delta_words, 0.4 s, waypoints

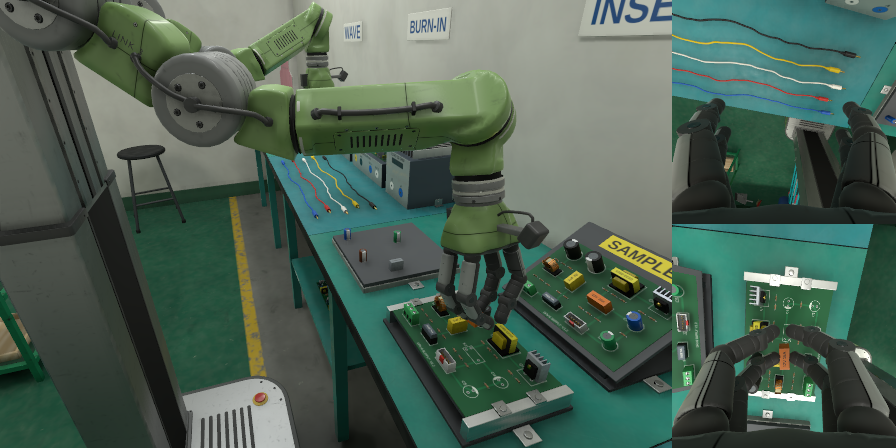R 183 325 384, 10 97 -22, -91 0 -41, 5, tips 19 -12 145, 18 10 145, -18 13 146, -18 -13 146. L -52 211 1074, -1 100 0, 46 0 -89, 126, tips 18 74 147, 18 -74 147, -18 -74 147, -18 74 147. Base. Camera 1227, -1 44 90, 100 3 0

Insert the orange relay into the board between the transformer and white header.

R right 1 down 31 near 22 cw 7 close 5t500510495i500487494m500482492r500518492 L right 0 tipaway 0
